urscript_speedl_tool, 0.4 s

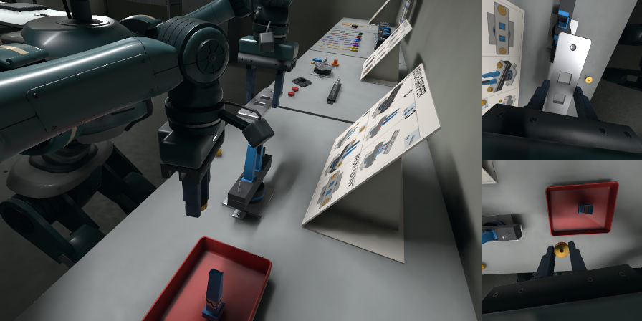R -42 284 333, 1 100 0, -22 0 -98, 27. L 65 233 619, 0 100 0, -93 0 37, 47. Base. Camera 428, 4 54 84, 100 -7 0

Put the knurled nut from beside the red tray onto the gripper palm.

speedl(in_tool([-0.033, 0.011, -0.018, 0.00, 0.00, -0.29]), a=5) # right
rq_move(255) # right
speedl(in_tool([0.216, 0.045, 0.024, 0.00, 0.00, 0.00]), a=5) # left
rq_move(168) # left
set_base([0.000, 0.000, 0.000])
